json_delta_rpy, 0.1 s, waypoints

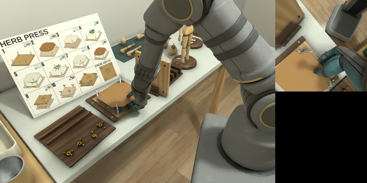R 445 -184 46, 77 -35 -53, -51 16 -84, 13, tips 12 27 105, 18 52 105, 4 52 105. Base. Camera 186 409 586, 29 -74 -61, -94 -34 -2

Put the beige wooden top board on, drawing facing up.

{"arm": {"position": {"x": -10.8, "y": 4.2, "z": -0.2}, "grip": 0.17, "thumb": {"thumb_x": 0.0, "thumb_y": 0.1, "thumb_z": 0.0}, "index": {"index_x": 0.0, "index_y": 0.3, "index_z": -0.2}, "middle": {"middle_x": 0.0, "middle_y": 0.6, "middle_z": -0.1}}, "base": {"forward": 0.1, "left": 0.3, "turn_left": 0.0}}
